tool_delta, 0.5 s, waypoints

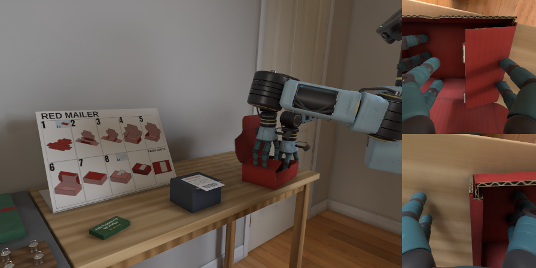R 382 345 1124, 1 100 2, -66 3 -75, 112, tips 19 -66 131, 19 66 131, -19 66 131, -19 -66 131. L 261 274 1011, 3 100 4, -63 5 -78, 82, tips 19 50 131, 19 -48 131, -19 -48 131, -19 51 131. Base. Camera 361, 1 18 98, 100 -4 0

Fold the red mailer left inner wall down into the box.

R500500509505501500491t500501500i500497501m500498500r500500500 L498530483514500500494t500498501i500504498m500505499r500491498 B500500500
